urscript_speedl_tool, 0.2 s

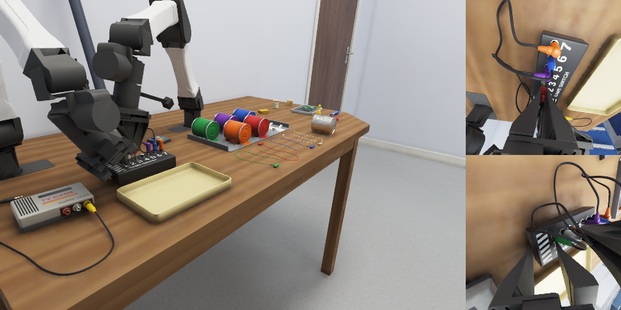R -261 284 619, 35 85 40, 56 -53 64, 43. L -228 248 678, -18 96 -19, 74 0 -67, 10. Camera 314, 1 36 93, 100 -3 0

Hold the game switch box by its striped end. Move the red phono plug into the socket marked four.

speedl(in_tool([0.000, 0.000, 0.000, 0.01, -0.01, 0.00]), a=5) # right
rq_move(114) # right
speedl(in_tool([-0.013, -0.004, -0.076, -0.07, -0.12, 0.02]), a=5) # left
rq_move(255) # left
